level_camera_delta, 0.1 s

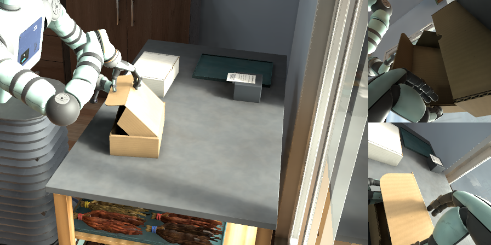R -162 790 1530, -2 100 -1, 88 2 47, 62, tips 12 2 104, 18 76 105, 4 76 105. L -159 863 1637, 98 17 4, -11 41 90, 14, tips 12 -25 104, 17 -47 104, 3 -55 104. Base. Camera 982, 2 51 86, 100 -4 0

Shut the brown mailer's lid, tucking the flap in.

R500500500500500500499t500500500i499499500m500500500 L482493516497495499536t501523500i501478501m500483501 B500500500
